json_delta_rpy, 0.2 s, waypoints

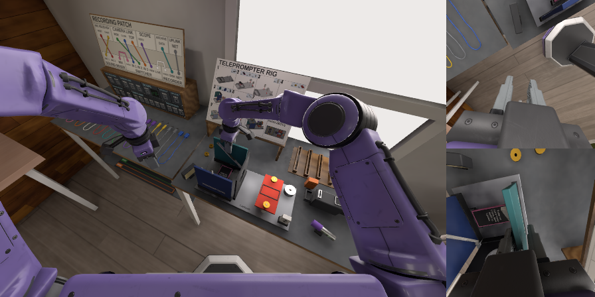R 583 -31 961, 0 0 -100, 90 -43 0, 26. L 451 249 1047, -1 1 -100, -91 -43 0, 29. Base. Head 0 52. Camera 127 0 1529, 62 0 -78, 0 -100 0

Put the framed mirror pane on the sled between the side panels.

{"right": {"position": {"x": -0.3, "y": 0.5, "z": 75.2}, "rotation": {"roll": 0.0, "pitch": 0.1, "yaw": -0.1}}, "left": {"position": {"x": -0.5, "y": -0.1, "z": 0.2}, "rotation": {"roll": -0.5, "pitch": 0.0, "yaw": -0.4}}, "head": {"pan": 0.5, "tilt": -0.1}}
